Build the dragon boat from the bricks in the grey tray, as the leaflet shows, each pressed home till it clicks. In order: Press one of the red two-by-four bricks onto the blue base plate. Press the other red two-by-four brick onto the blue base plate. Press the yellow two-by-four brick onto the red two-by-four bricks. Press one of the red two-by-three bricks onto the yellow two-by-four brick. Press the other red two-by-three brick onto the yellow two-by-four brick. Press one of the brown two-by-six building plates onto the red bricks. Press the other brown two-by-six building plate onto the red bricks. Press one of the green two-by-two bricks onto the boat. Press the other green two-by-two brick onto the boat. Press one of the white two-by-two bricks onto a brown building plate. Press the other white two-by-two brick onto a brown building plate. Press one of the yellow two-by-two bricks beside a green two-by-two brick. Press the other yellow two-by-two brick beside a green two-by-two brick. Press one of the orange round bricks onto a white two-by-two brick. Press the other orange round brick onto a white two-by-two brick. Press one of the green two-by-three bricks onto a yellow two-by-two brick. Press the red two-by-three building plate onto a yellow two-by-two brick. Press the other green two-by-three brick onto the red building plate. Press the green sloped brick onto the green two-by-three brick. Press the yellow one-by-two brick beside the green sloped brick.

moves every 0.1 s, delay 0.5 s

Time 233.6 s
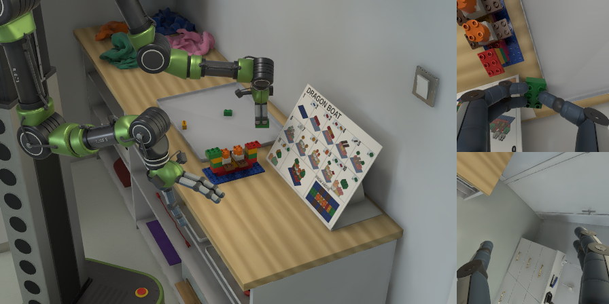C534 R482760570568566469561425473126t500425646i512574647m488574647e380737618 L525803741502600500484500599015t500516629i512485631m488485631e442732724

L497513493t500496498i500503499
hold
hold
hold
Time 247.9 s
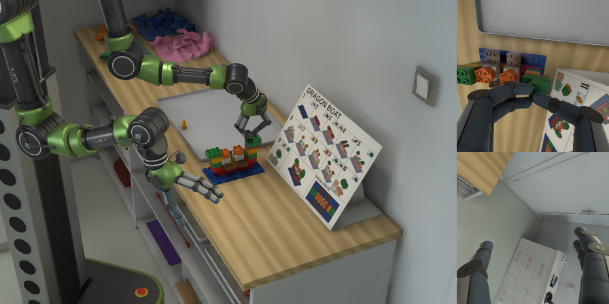C534 R481760570568566469560425473126t500425646i512574647m488574647e380737618 L520807724496600498590504542000t500509626i512492629m488491630e421736725

L489526501500500504500
L489526501
hold
hold
hold
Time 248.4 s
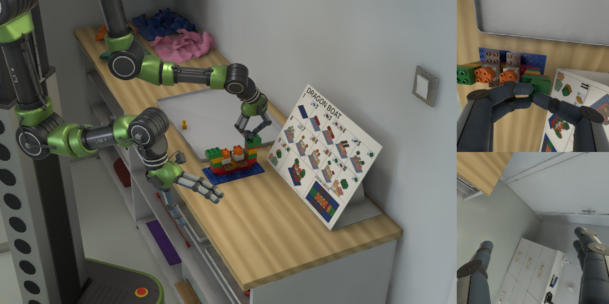C534 R481760570568566469560425473126t500425646i512574647m488574647e380737618 L520807724496600497590505542000t500509625i512491629m488491629e422736725

L487522500
L487518499500500503500
L489513499500500502500
L491507499
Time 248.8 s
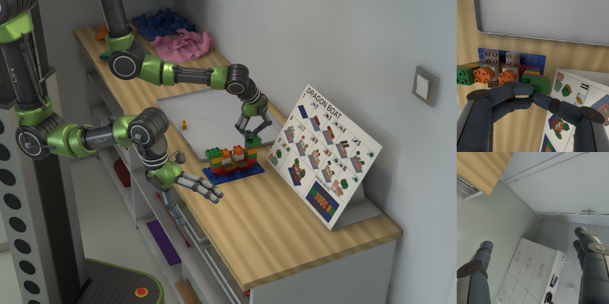C534 R481760570568566469560425473126t500425646i512574647m488574647e380737618 L520807724495600498590505542001t500509625i512492628m488491628e422736725

L494502499500500501500
L496498499500500500500
L497497499
L498497499t500497500i500503499m500503499
hold
Lt500498500i500502499m500502499
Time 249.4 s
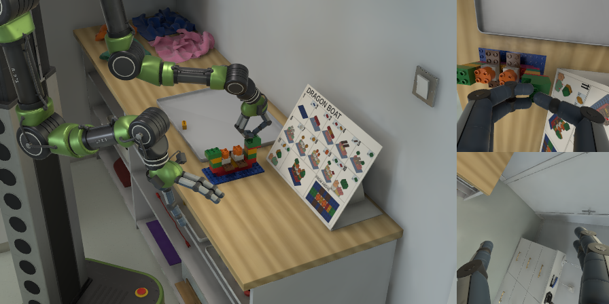C534 R482760570568566469560425473126t500425646i512574647m488574647e380737618 L519807724495600498590505543000t500509626i512492629m488492629e421737725

hold
Lt500499499i500501499m500501499
Li500501500
Lt500499500m500501500
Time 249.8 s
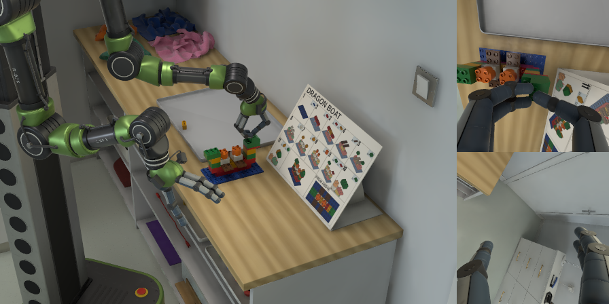C534 R482759570568566469560425473126t500425646i512574647m488574647e380737618 L519806724495600498590505543000t500509629i512492631m488492631e420737725

Li500501500
Lt500500501i500500499m500500501
Lt500502500i500498500m500498500
Lt500503500i500497500m500497500
Lt500505499i500494500m500494499
Lt500506500i500494500m500494500
Lt500504500m500496500
Lm500498500
L499499500
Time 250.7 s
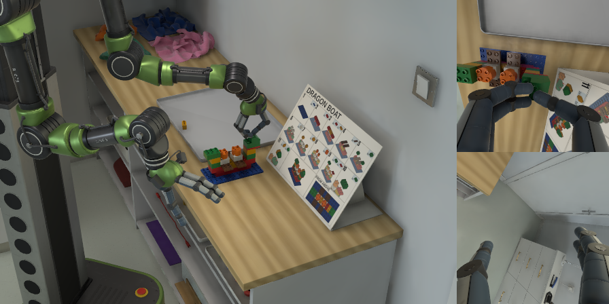C534 R482759570568566469560425473126t500425646i512574647m488574647e380737618 L519806724495600498590505543002t500510630i512491631m488491631e420737725

hold
L499498500
L499496500
L499493500
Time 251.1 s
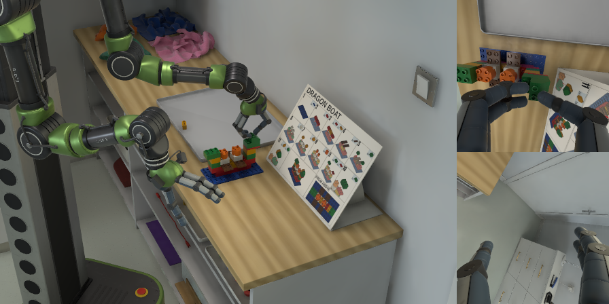C534 R482759570568566469560425473126t500425646i512574647m488574647e380737618 L519806724495600498590505543014t500516629i512485631m488485631e420737725

L499491500
L499486501
L498480502500499499500
L493477507500496499500
L486479514500491499500
L477487524500482499500
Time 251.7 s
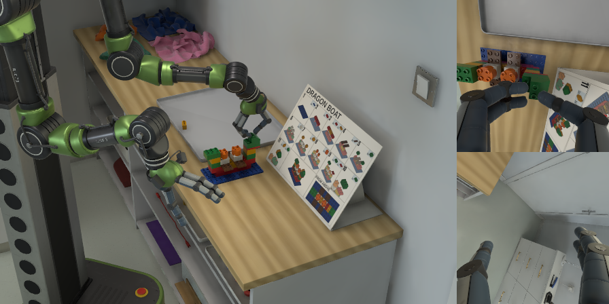C534 R482759570568566469560425473126t500425646i512574647m488574647e380737618 L519804724495600498590505543014t500516629i512485631m488485631e420737725

L468497533500471499500
L462505539500461499500
L459510542500453499500
L459511542501449499500
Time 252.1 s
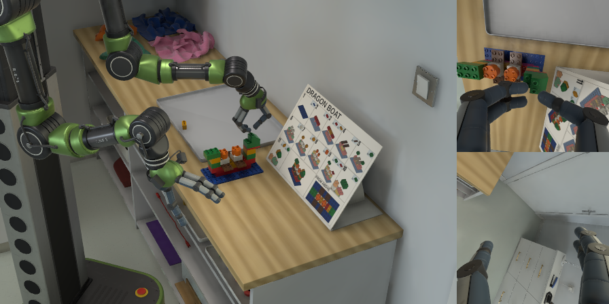C534 R482760570568566469561425473126t500425646i512574647m488574647e380737618 L518799725496600498589504544014t500516629i512485631m488485631e417737725

L460512541501447499500
L462511540501446499500
L464511538501445500500
L465511537501445500500
